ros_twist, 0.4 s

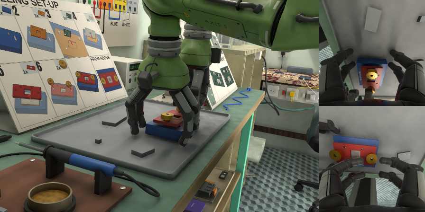R 435 -46 53, 0 0 -100, 10 -99 0, 31, tips 18 -23 130, 18 24 130, -18 23 130, -18 -23 130. L 454 61 26, 0 -14 -99, 100 -1 0, 84, tips 18 49 147, 18 -51 147, -18 -50 146, -18 52 147. Base. Camera 231 619 222, 37 -90 -24, -91 -40 8

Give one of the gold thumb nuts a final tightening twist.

right_twist: {linear: {x: 0.001, y: -0.002, z: -0.021}, angular: {x: -0.01, y: -0.01, z: 0.00}}
right_gripper: {position: 0.031}
right_thumb: {thumb_x: 0.000, thumb_y: 0.000, thumb_z: 0.000}
right_index: {index_x: 0.000, index_y: 0.000, index_z: 0.000}
right_middle: {middle_x: 0.000, middle_y: 0.000, middle_z: 0.000}
right_ring: {ring_x: 0.000, ring_y: 0.000, ring_z: 0.000}
left_twist: {linear: {x: 0.000, y: 0.000, z: 0.000}, angular: {x: 0.00, y: 0.00, z: 0.00}}
left_gripper: {position: 0.076}
left_thumb: {thumb_x: 0.000, thumb_y: 0.008, thumb_z: 0.000}
left_index: {index_x: 0.000, index_y: 0.005, index_z: 0.000}
left_middle: {middle_x: 0.000, middle_y: 0.007, middle_z: 0.000}
left_ring: {ring_x: 0.000, ring_y: 0.005, ring_z: 0.000}
cmd_vel: {linear: {x: 0.000, y: 0.000}, angular: {z: 0.000}}
